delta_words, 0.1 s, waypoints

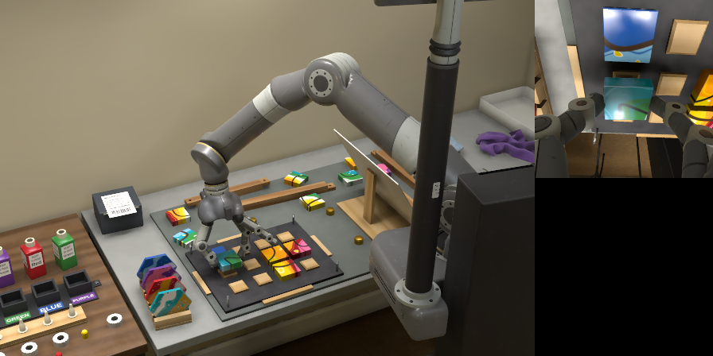R -115 1285 1712, 10 98 -19, 90 0 44, 51, tips 0 -35 176, 30 125 157, 0 40 180, -30 125 157. Base. Camera 1363, 0 52 85, 100 1 0

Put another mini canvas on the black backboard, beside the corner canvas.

R right 0 tipaway 0 close 14t500506498i500500500m500491499r500500500
